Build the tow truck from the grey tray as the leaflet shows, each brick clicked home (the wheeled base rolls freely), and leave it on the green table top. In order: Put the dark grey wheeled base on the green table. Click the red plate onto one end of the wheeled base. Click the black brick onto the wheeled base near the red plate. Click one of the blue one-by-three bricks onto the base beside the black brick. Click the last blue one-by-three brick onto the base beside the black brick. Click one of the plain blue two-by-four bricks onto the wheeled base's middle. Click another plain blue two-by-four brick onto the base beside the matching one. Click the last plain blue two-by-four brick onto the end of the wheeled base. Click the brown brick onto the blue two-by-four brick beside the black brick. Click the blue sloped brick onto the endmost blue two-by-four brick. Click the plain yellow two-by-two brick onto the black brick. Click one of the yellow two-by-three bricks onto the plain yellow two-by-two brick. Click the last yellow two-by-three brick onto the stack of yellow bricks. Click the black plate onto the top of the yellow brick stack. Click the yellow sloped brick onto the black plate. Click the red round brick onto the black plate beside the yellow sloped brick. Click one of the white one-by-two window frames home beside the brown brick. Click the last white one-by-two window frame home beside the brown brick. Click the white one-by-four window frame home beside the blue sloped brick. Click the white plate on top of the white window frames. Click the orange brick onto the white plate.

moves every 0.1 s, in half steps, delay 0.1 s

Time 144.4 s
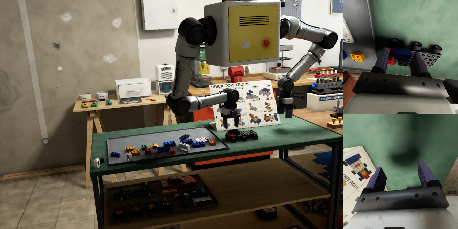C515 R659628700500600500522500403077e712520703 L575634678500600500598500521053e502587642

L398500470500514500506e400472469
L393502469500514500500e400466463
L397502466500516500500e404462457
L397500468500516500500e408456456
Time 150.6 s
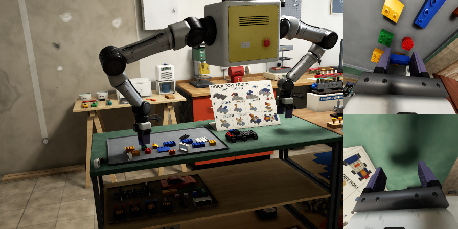C515 R659628700500600500522500403077e712520703 L459636637500600500547500412047e436526592

L594492518500540500500
L592492519500540500500
L595492516499538498500
L595492516499538498500
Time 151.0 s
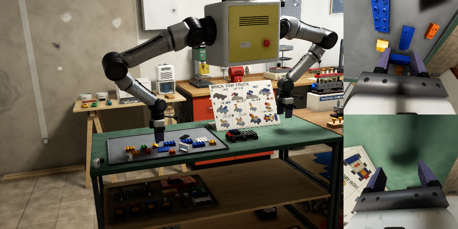C515 R659628700500600500522500403077e712520703 L479634641499600500519500402047e437533598

L594492518500540500500
L594494518500540500500
L593496516500538500500
L593496516500538500500e531554564
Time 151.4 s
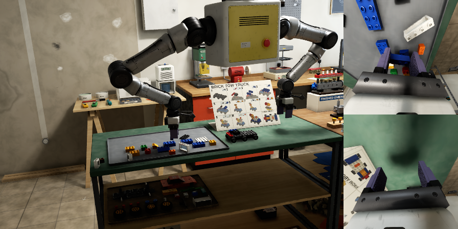C515 R659628700500600500522500403077e712520703 L499632645500600500490500400047e441543607

L594496518500540500500e535554571
L595496520499540498500e542554571
L594496518499538498500e548554571
L592496517500538500500
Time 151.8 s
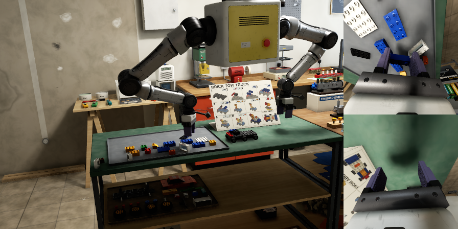C515 R659629700500600500522500403077e712520703 L519632648500600500462500408047e448555621

L592498517500540500500
L594498518500540500500
L596496518500538500500
L593496516500538500500
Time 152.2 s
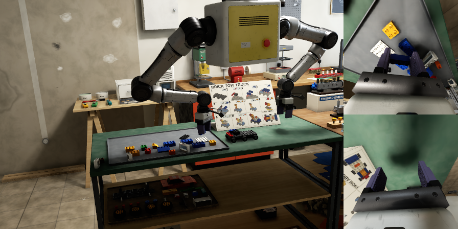C515 R659628700500600500522500403077e712520703 L539631652500600500437500422047e461566637

L593496516500540500500
L594496518500540500500
L594496518500540500500
L592498517499538498500
